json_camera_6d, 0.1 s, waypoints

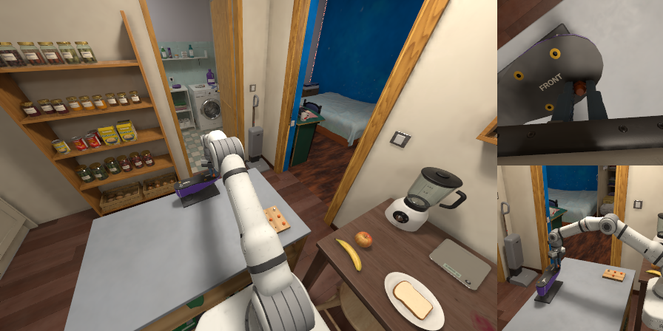R -206 53 982, 0 80 60, 100 0 1, 15. Base. Camera 791, 0 -79 -61
{"arm": {"position": [-0.206, 0.053, 0.982], "rotation": [-0.011, -0.601, 0.799, 1.000, -0.005, 0.010], "gripper": 0.015}, "base": [0.000, 0.000, 0.000]}

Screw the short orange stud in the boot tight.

{"arm": {"position": [-0.205, 0.052, 0.983], "rotation": [0.498, -0.525, 0.690, 0.867, 0.299, -0.397], "gripper": 0.000}, "base": [0.000, 0.000, 0.000]}
